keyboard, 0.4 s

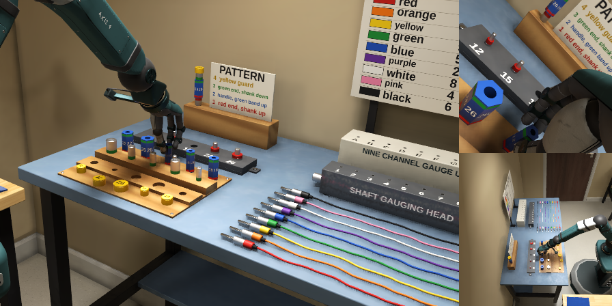R -122 455 1137, 4 100 5, 50 -6 87, 18, tips 15 30 125, 24 63 126, 6 63 125. Base. Camera 505, 2 38 92, 100 -5 0

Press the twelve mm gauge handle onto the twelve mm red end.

> f6 s1 x6 thumb 0 6 0 index 0 -6 0 middle 0 -6 0
